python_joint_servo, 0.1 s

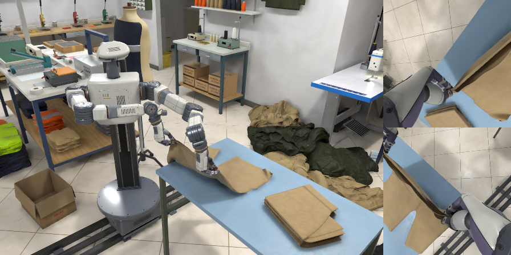R joints 95 -15 -93 88 -101 68 -23, 373 308 893, -25 74 -63, 62 -37 -69, 0, tips 16 41 126, 23 54 127, 4 49 125, -13 47 122, -28 49 110. L joints 81 38 -65 50 54 -97 -64, 661 475 893, -13 78 -61, -33 54 77, 0, tips 16 -42 124, 22 -53 126, 6 -51 128, -13 -47 122, -28 -49 109. Torso joints 577. Base. Camera 1815 195 1725, -88 13 -46, 15 99 0
right.servo_j([1.652, -0.257, -1.620, 1.536, -1.763, 1.186, -0.410])
right.gripper.move(0.000)
right.move_thumb(0.016, 0.041, 0.126)
right.move_index(0.023, 0.054, 0.127)
right.move_middle(0.004, 0.049, 0.125)
right.move_ring(-0.013, 0.047, 0.122)
right.move_little(-0.028, 0.049, 0.110)
left.servo_j([1.418, 0.658, -1.130, 0.878, 0.936, -1.698, -1.119])
left.gripper.move(0.000)
left.move_thumb(0.016, -0.042, 0.124)
left.move_index(0.022, -0.053, 0.126)
left.move_middle(0.006, -0.051, 0.128)
left.move_ring(-0.013, -0.047, 0.122)
left.move_little(-0.028, -0.049, 0.109)
torso.move(0.577)
base.move(0.000, 0.000, 0.000)

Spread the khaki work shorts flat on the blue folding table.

right.servo_j([1.651, -0.260, -1.620, 1.532, -1.760, 1.185, -0.415])
right.move_thumb(0.020, 0.080, 0.105)
right.move_index(0.018, 0.029, 0.116)
right.move_middle(0.005, 0.039, 0.120)
right.move_ring(-0.013, 0.048, 0.122)
left.servo_j([1.416, 0.658, -1.130, 0.877, 0.935, -1.690, -1.121])
left.move_thumb(0.020, -0.074, 0.106)
left.move_index(0.019, -0.029, 0.116)
left.move_middle(0.005, -0.037, 0.120)
left.move_little(-0.028, -0.050, 0.109)
base.move(0.017, -0.028, 0.001)
